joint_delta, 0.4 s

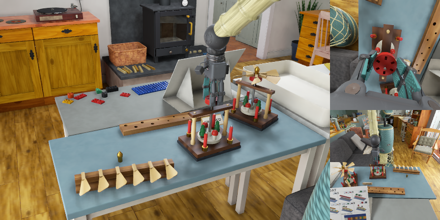R joints 159 6 -16 110 -1 -48 -70, 650 -401 210, -1 -2 -100, 81 -58 1, 52. Torso joints 477. Base. Camera 126 570 705, 55 -71 -45, -79 -62 1

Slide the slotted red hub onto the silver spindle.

R501497500501498496502513 T499 B500500500
